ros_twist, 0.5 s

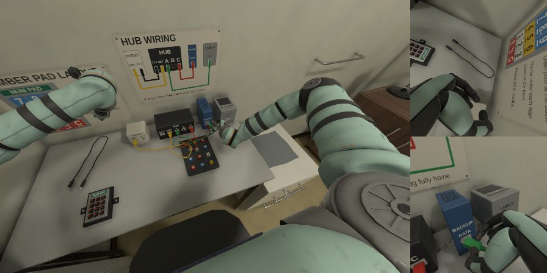R 557 -225 85, 59 52 -62, 64 -77 -4, 4, tips 14 25 91, 17 46 93, 5 37 53. L 609 179 273, 89 -9 -45, 30 -61 73, 8, tips 15 -24 91, 15 -54 91, 5 -36 62. Base. Head -19 48. Camera 107 -26 617, 58 -22 -79, -32 -95 2

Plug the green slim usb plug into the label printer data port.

right_twist: {linear: {x: 0.004, y: -0.078, z: -0.001}, angular: {x: 0.00, y: 0.01, z: -0.41}}
right_gripper: {position: 0.000}
right_thumb: {thumb_x: 0.000, thumb_y: 0.000, thumb_z: 0.000}
right_index: {index_x: -0.001, index_y: 0.001, index_z: 0.002}
right_middle: {middle_x: 0.000, middle_y: 0.000, middle_z: 0.000}
left_twist: {linear: {x: 0.000, y: 0.000, z: 0.000}, angular: {x: 0.00, y: 0.00, z: 0.00}}
left_gripper: {position: 0.008}
left_thumb: {thumb_x: 0.000, thumb_y: 0.000, thumb_z: 0.000}
left_index: {index_x: 0.000, index_y: 0.000, index_z: 0.000}
left_middle: {middle_x: 0.000, middle_y: 0.000, middle_z: 0.000}
cmd_vel: {linear: {x: 0.000, y: 0.000}, angular: {z: 0.000}}
head: {pan: 0.00, tilt: 0.00}
